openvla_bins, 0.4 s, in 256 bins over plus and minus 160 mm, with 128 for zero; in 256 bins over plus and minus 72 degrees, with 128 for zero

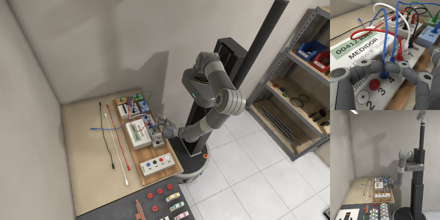R -86 121 1217, -87 -8 48, 43 -61 67, 0, tips 0 -14 158, 30 96 176, 0 9 158, -30 96 176. Base. Camera 1952, 11 -64 -76

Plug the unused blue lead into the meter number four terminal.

129 119 119 128 128 128 33 128 112 133 128 144 119 128 148 134 128 143 119 128 128 128
